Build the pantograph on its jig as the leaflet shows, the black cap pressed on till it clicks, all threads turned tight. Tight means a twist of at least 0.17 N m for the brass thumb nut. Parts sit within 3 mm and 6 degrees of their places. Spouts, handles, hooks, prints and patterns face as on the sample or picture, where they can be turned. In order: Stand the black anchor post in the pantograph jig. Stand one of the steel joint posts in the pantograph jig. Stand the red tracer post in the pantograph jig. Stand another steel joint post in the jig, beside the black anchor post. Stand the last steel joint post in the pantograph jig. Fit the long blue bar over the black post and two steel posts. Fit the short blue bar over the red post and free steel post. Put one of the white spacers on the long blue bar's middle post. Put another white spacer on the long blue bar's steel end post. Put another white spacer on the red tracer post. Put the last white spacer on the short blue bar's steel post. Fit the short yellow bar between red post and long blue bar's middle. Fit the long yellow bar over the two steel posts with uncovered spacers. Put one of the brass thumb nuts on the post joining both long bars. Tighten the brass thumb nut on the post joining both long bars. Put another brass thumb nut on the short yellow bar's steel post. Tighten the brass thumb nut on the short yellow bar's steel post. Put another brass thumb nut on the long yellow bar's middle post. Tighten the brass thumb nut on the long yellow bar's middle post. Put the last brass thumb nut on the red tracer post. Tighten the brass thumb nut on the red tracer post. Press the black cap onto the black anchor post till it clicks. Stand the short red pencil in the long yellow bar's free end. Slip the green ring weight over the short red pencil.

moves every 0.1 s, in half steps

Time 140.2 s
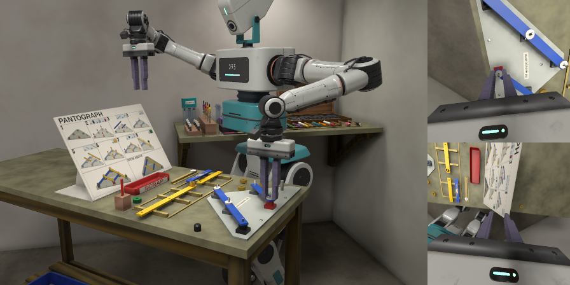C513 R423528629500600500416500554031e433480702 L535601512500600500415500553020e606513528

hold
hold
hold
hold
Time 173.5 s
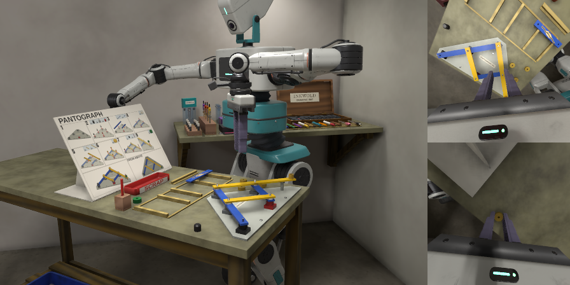C513 R390609658500600500400500492023e429516717 L515571537500600500477500597031e589502521

R500484500
R500462500e498478502
R500436500
R500418500
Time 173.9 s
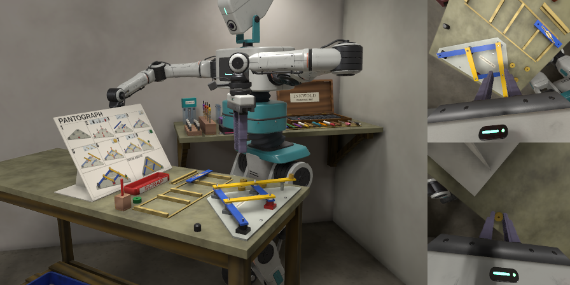C513 R390603658499600500400499492023e429512719 L515571537500600500477500597031e589502521

R500404500
R500398500
R502396498
R500396500
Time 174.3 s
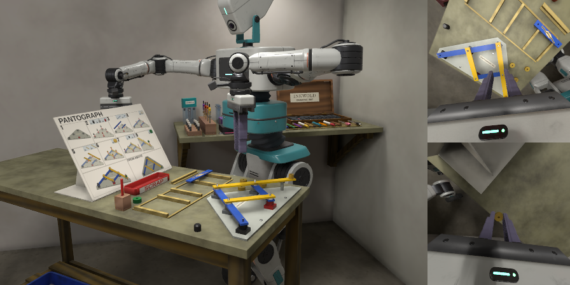C513 R390579657499600500400499492023e430505721 L515571537500600500477500597031e589502521

R500396500
R500396500e503456492
R502396498502498498500
R504396496502492500500
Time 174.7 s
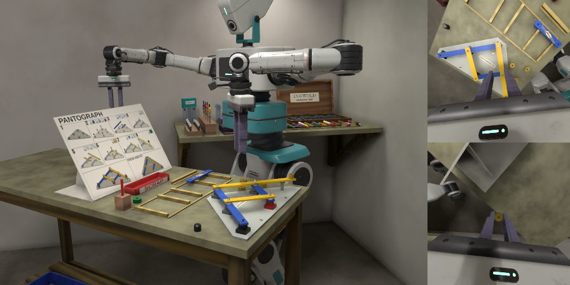C513 R390559658499600500400499492023e431496720 L515571537500600500477500597031e589502521

R515402485500480500500
R528410474500466500500
R541428463500450500500
R553450454500438500500
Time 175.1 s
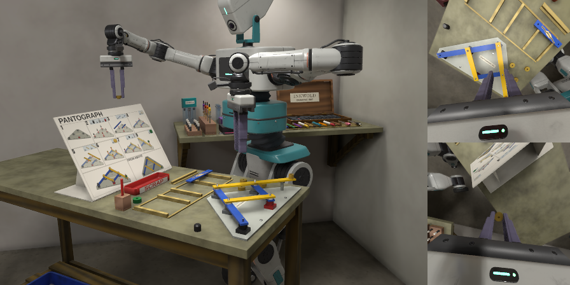C513 R396537652500600500405499467023e432489716 L515571537500600500477500597031e589502521

R556474450500432500500
R556490448500432498500e498488470
R556498450500432498500e498490472
R556502450500432500500
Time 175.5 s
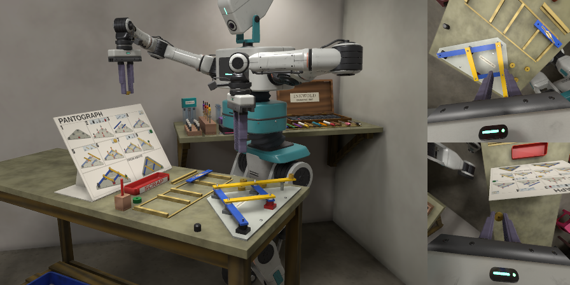C513 R408533641500600500434500425023e432486710 L515571537500600500477500597031e589502521

R555506452500436500500
R549510456500442498500
R536516469500456498500
R523518480500472498500
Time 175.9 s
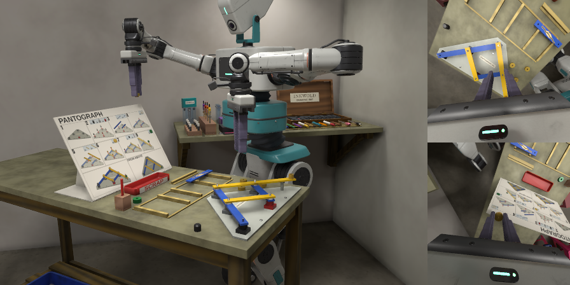C513 R419535632500600500471500404023e431487704 L515571537500600500477500597031e589502521

R509512491500486500500 L500500500
R502504498498496500500
R500500500
hold
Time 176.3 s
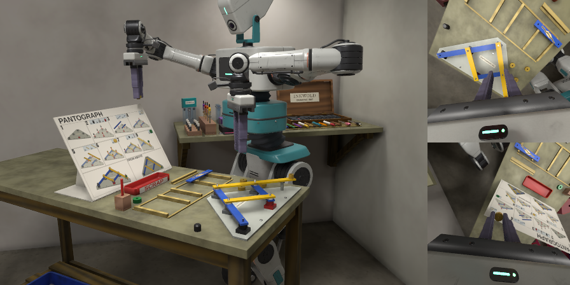C513 R420537631500600499477499403023e430488703 L515571537500600500477500597031e589502521

hold
B500500505
B500500514
B500500524
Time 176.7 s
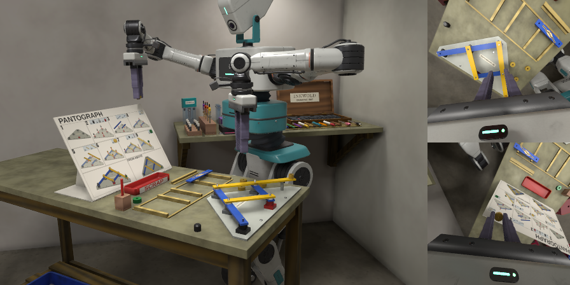C513 R420537629500600499479499402023e429488701 L517571537500600500475500597031e591502522

R502498498 L502500500 B500500533
L502500500 B500500542
R500500498 B500500550
R500500498 B500500558
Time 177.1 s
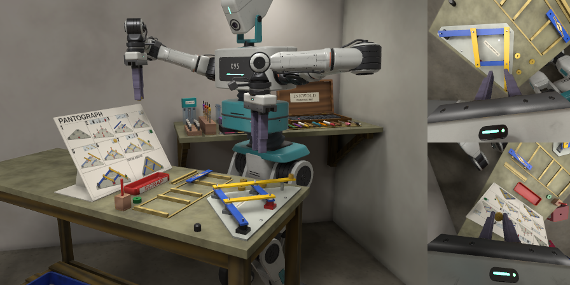C513 R425537613500600499491499400023e424488686 L532571534500600500463500593031e607502529

L502500500500498500500 B500500564
B500500569
B500500574
B500500577
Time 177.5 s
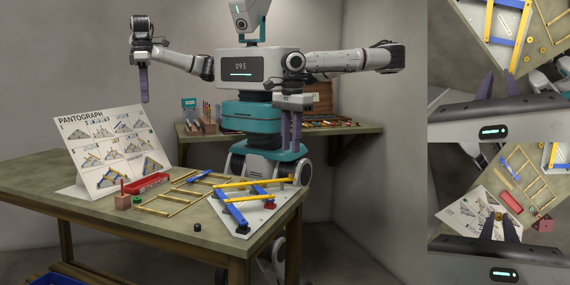C513 R436537588501600500512500401023e420488660 L558571534500600500444500583031e632502544

R502500498 B500500579
B500500580
B500500580
B500500578
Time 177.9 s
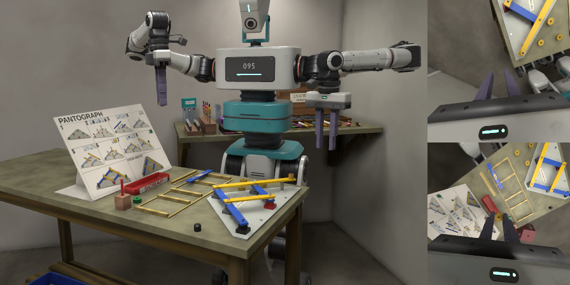C513 R455537563501600500536500407023e423488629 L586571540500600500426500567031e656502568

B500500576
B500500572
B500500566
B500500559
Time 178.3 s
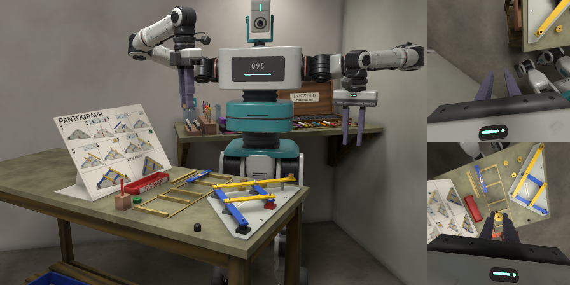C513 R477537545500600500555500417023e431488602 L610571551500600500413500549031e672502594

R498500500 B500500553
B500500545
R498500502 L500500498 B500500537
B500500527
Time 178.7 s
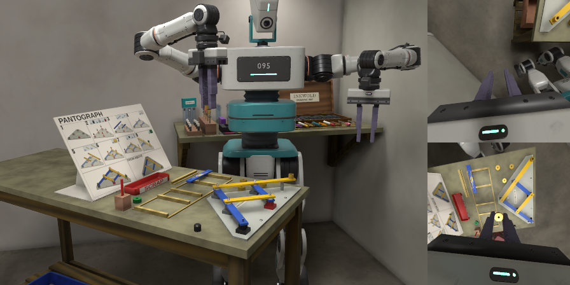C513 R493537537500600500567500425023e439488587 L624571561500600500407500536031e679502612

B500500518
R498500500 L498500500500502500500
hold
R498500500
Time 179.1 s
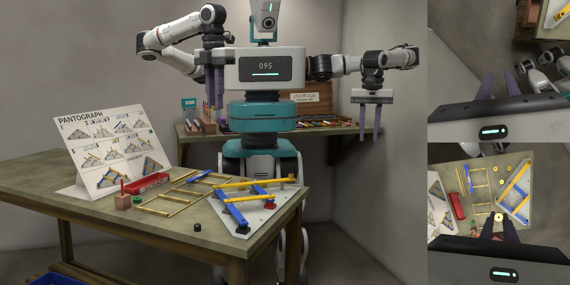C513 R496537535501600500569500427023e441488583 L627571564500600500406500534031e680502616

hold
hold
R500514500500496500500
R500532500500490500500
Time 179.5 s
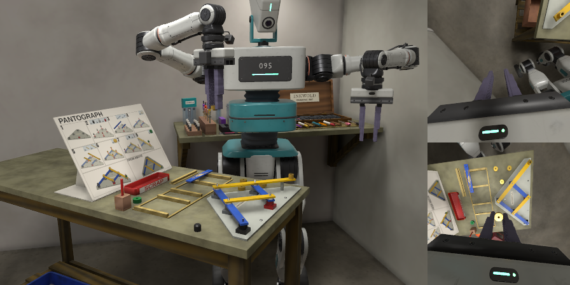C513 R496538535501600500570499428023e441488583 L627571564500600500406500534031e680502616

R500556500500484500500
R502576500500480500500
R500590500500476500500
R500596500500474500500
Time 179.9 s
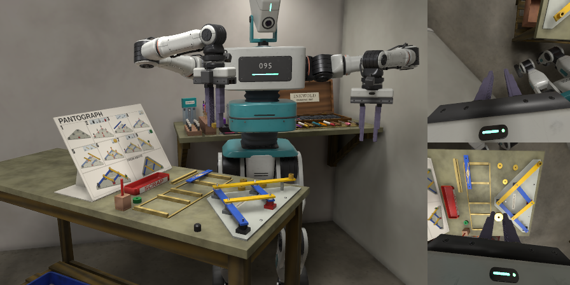C513 R496553535501600500579500439023e439496583 L627571564500600500406500534031e680502616

R500598500500474500500
R502598502500474500500e494538498
R502598500500472500500e496538498
R502596500498472500500e498538498
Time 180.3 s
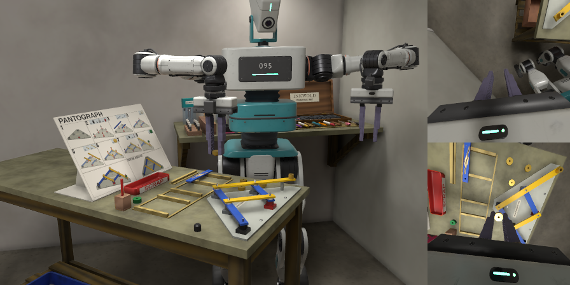C513 R496575535500600500590500457023e438505582 L627571564500600500406500534031e680502616

R500588500498476500500
R500574500500480500500
R500554500500488500500
R500538500500494500500
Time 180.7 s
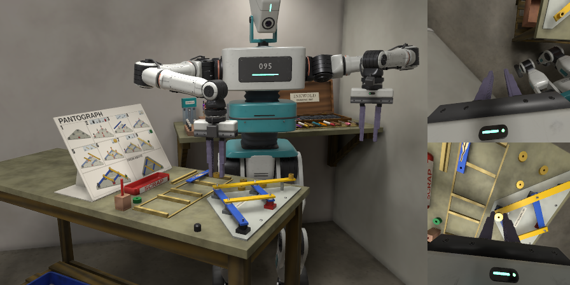C513 R497592535500600500596500471023e438512581 L627571563500600500406500534031e680503616

R500518500
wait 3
R500500500
hold
hold
R500502500
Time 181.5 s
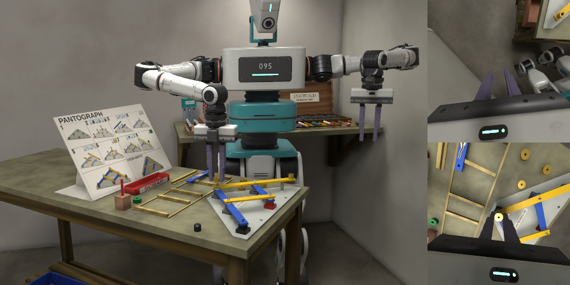C513 R497594535500600500596500472023e438513581 L627571564500600500406500534031e680503616

R502506502
R502510502498500498500
R500512500
R498512500500500500500
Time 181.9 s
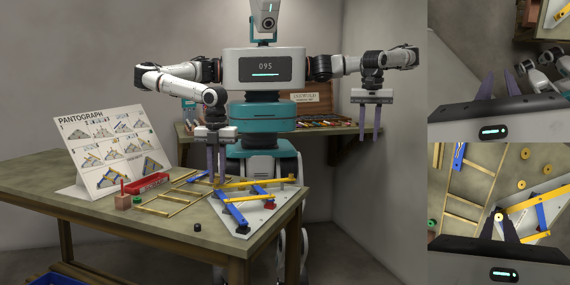C513 R497596535501600499596499472023e438514581 L627571564500600500406500534031e680503616

R500510500
R502508500
hold
R500500500500500500500
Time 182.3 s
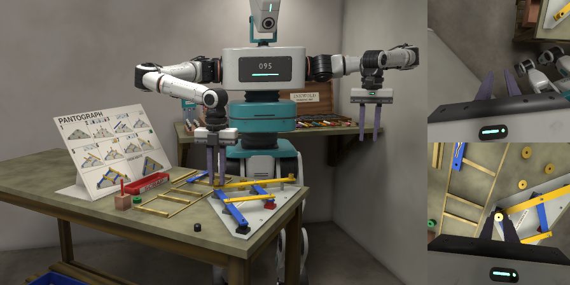C513 R497597535500600499596500471023e438514581 L627571564500600500406500534031e680502616

hold
hold
hold
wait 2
R500500500500508498500
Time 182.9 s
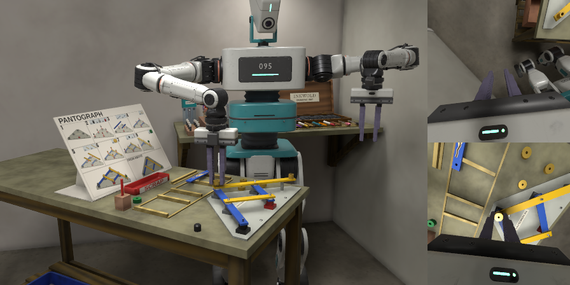C513 R497597535500600499596500471023e438514581 L627571564500600500406500534031e680503616

R500500500500544498500
R500500500502582500500
R502500500502600500500
R502500500500604498500
